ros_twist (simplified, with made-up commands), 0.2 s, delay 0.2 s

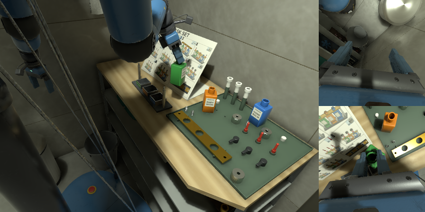R 530 -44 953, 34 -27 -90, -61 -79 1, 26. L 144 510 744, 0 0 -100, -30 95 0, 94. Base. Camera -111 -480 1290, 61 51 -61, 66 -75 2

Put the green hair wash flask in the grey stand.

right_twist: {linear: {x: 0.000, y: 0.278, z: -0.074}, angular: {x: -0.04, y: 0.00, z: 1.39}}
right_gripper: {position: 0.016}
left_twist: {linear: {x: 0.000, y: 0.000, z: 0.000}, angular: {x: 0.00, y: 0.00, z: 0.00}}
left_gripper: {position: 0.094}
cmd_vel: {linear: {x: 0.000, y: 0.000}, angular: {z: 0.00}}
